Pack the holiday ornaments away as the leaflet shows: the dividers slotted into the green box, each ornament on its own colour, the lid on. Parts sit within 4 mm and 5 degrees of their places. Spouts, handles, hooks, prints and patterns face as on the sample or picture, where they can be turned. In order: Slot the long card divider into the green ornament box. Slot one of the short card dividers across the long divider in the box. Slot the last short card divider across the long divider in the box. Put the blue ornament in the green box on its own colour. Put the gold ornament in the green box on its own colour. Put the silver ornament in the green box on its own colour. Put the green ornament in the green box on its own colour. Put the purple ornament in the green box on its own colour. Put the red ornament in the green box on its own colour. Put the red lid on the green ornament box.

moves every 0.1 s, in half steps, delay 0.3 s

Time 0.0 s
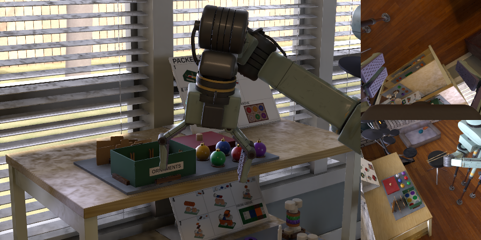C514 R511582491488598513401488502120e538542569

hold
B504501500
B515502500
B529504500
B543506501
B552507501
B556507501
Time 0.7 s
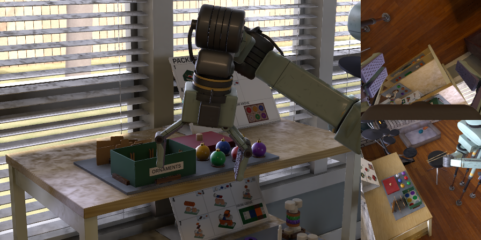C514 R509582494488598513401487502120e537542571

B557508501
B554508501
B547506501
B537505501
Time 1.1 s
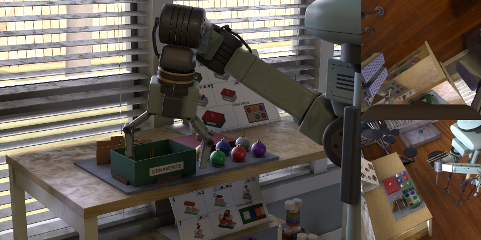C514 R493582512488598513401487501120e522542587

B524503500
hold
hold
hold
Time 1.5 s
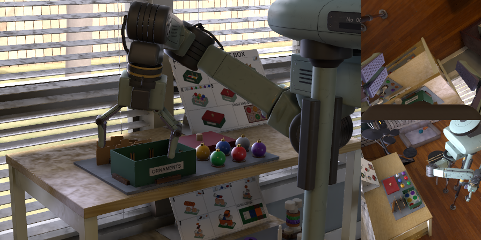C514 R480582526488598513401488501120e508542603

hold
hold
hold
hold
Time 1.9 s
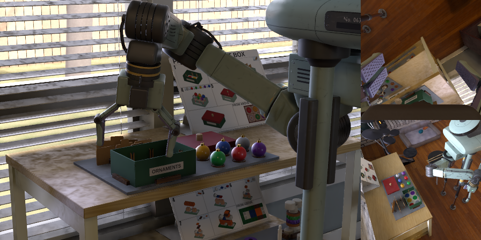C514 R480582526488598513401487501120e507542605

R497506526496504500460
R495510558494510500460
R494516588490516500460
R491520610486518499460e555542601
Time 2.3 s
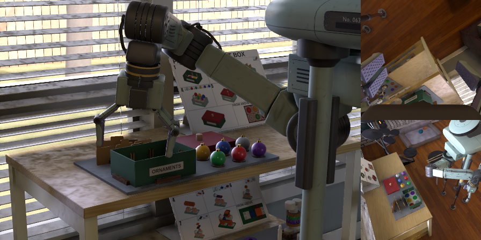C514 R480582527488598513401488502120e507542605

R488522620486520499460e567548603
R490522624486522499460e585534596
R490522624486522499460e598522587
R490522626486520499460e596532577
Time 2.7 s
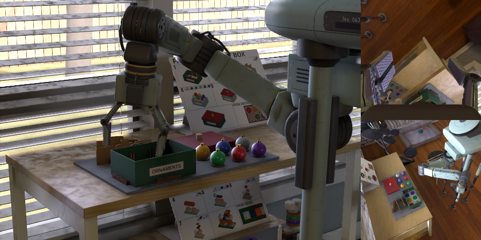C514 R478586548489599505402489514094e515549622

R488522626486520501460e587546564
R488524624486522501460e596526553
R488522622488520503468e592518540
R490522624488520503500e578534534
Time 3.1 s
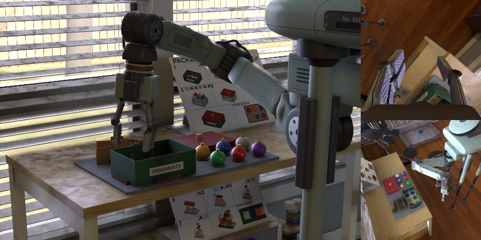C514 R476591575490599495405491531057e534557642

R488522622488520503500e563544527
R488522624488522505500e561546523
R488522622488520505500e549544516
R488522622488520505500e541542512
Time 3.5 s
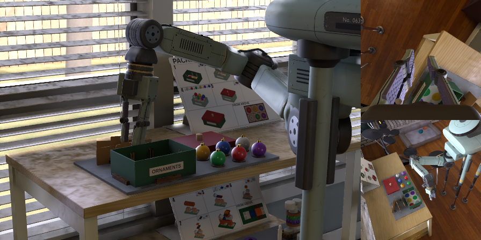C514 R473596602486598486412494546021e553564652

R488524624488520507500e534534508
R488522624488520507500e530528505
R486520621490520508500
R486522621490520508500
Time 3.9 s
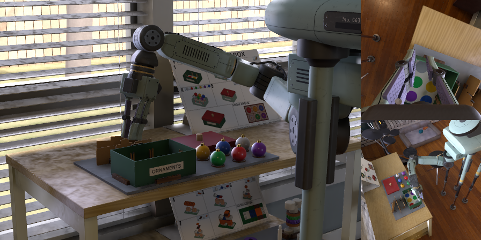C514 R470601630480596479420496560020e565574656

R486524623490522510500
R486522621492520510500
R486522615492518510500e482508499
R487526607492518510500e480500499
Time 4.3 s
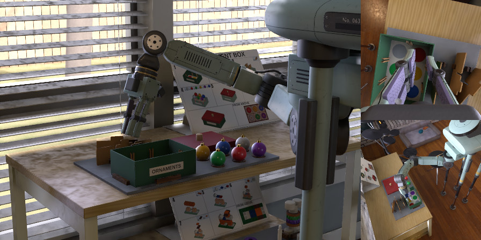C514 R467606657471592473430499572020e568581657

R490528580496514508500e480506499
R492526548498510504500e486512497
R493516522
hold
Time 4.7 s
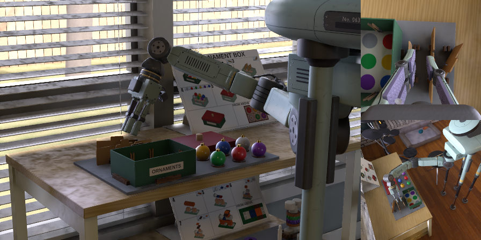C514 R465611681461587471441500581020e565584657

hold
hold
hold
hold
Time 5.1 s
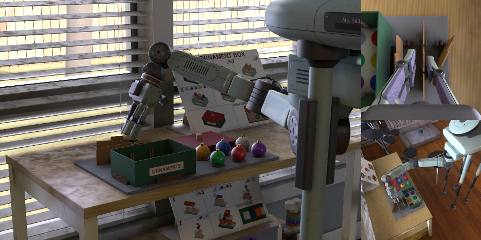C514 R464614686459587471443500582020e563585656

R500498498
hold
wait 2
R490518500
R480536499500498500500
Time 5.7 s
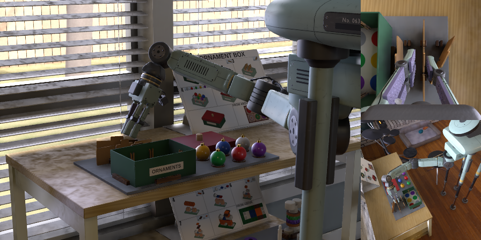C514 R464614685459587472443500582020e563585656

R484544499
R496540502500500500480
R500524502
hold
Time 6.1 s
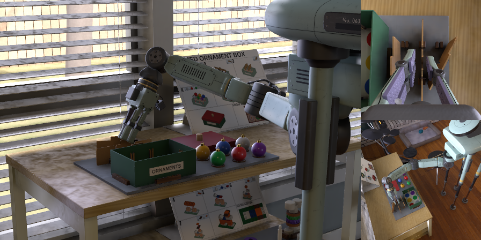C514 R461619685459587471442500582020e561587656

hold
hold
R502500500
hold
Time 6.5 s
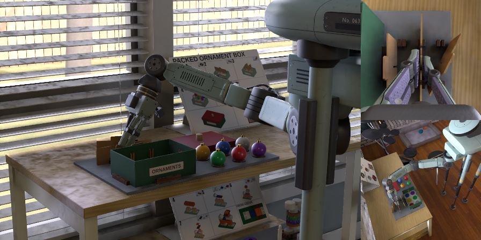C514 R461623685459587471443500582003e561590656

hold
hold
hold
hold
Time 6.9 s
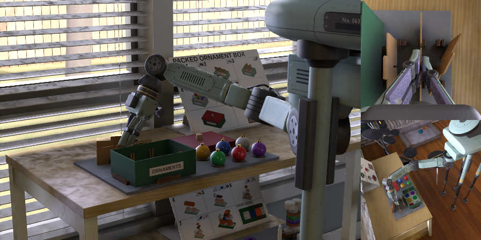C514 R461623685459587471443500582002e561590656

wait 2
R502478500
R502450498e500470500
R504426492e504456502
R513414483
R528422459
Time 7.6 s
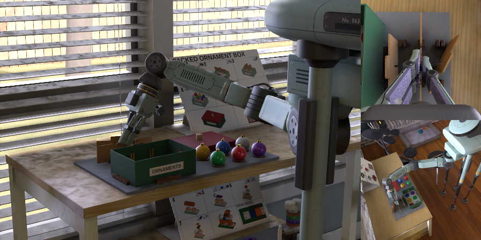C514 R462620686459587471443500582002e561589656

R543442436
R556466419e582508506
R562486409e588516504
R562500409
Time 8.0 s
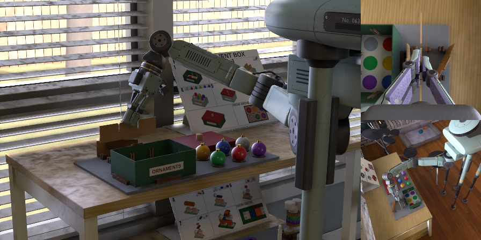C514 R466603679459587472443499582002e564581657

R556506417e566526495
R543512438e550520494
R528514459e530518495
R511510483e510508498
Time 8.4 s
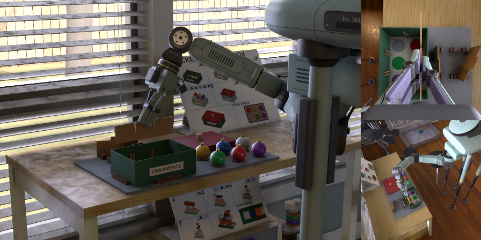C514 R479600660459587473443499582002e582585657

R502504494
hold
R500500500
R500504500
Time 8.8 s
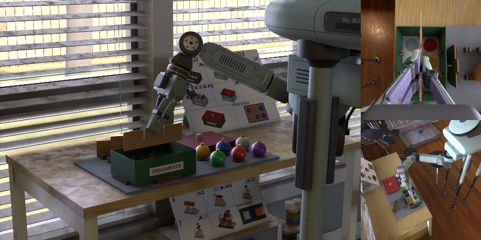C514 R484602653459587472443500582002e590588657

R498520500
R498536500498500500500
R498546500
R500552500
R500554500e512526495
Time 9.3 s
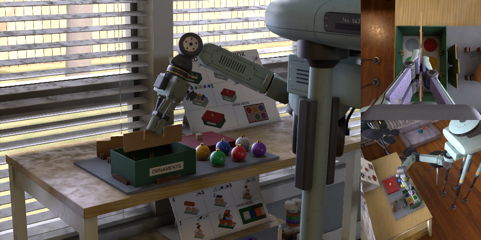C514 R484604653459587471443500582002e590589657

R500550500
R500538500
R500528500
R500518500
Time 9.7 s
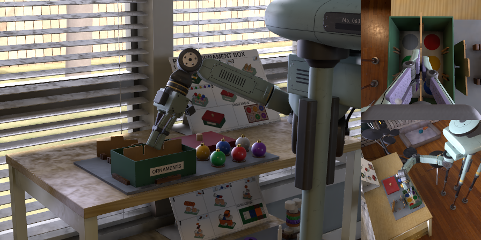C514 R484615653459586470443501582002e592596656

R500510500
hold
hold
R500502500500500500510
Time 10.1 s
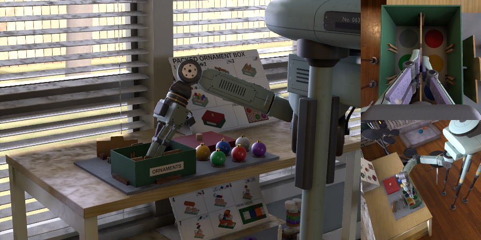C514 R484622652459586470443501582002e593600655

R500502500500500500509
hold
hold
hold
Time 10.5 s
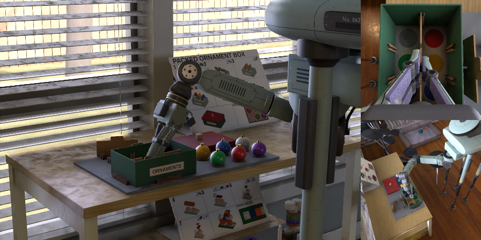C514 R484622652460587471443501582003e593600655

hold
hold
R500478500
R500454502
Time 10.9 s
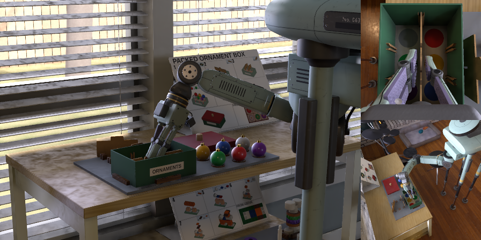C514 R484623652460587471443501582015e593600655

R498438510e490460508
R495440522500500498505e480452509
R488460551502498496500e468462508
R478484579e456472508
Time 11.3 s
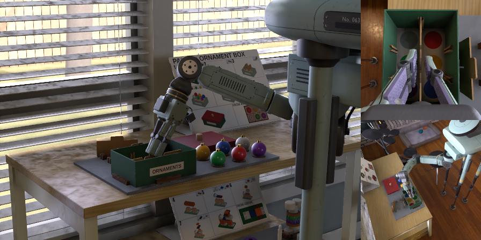C514 R484618653459587471443501582015e592597655

R476504591504498496500e452478506
R478514587504498496500e452482504
R485520563504498498500e464492502
R490522542e480498501
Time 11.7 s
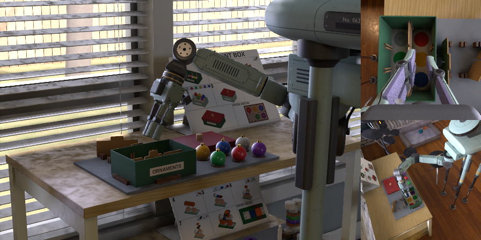C514 R481609663461588471442501581020e585589657

R495514520e494502500
R500506506502500500500
R500500500
hold
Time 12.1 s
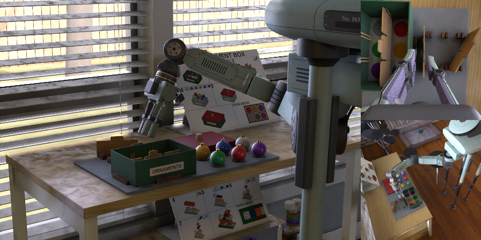C514 R477612678464589472440501580020e577586658

hold
hold
R500520500
R500540500
R500544500
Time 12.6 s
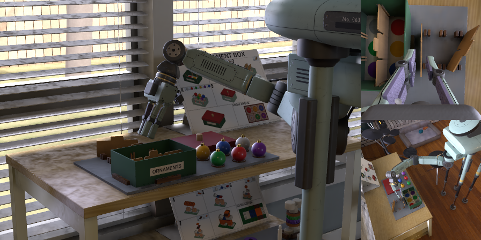C514 R477613678464589473440500580020e577587658

R500536500500500500480
R500522500
R500510500
hold
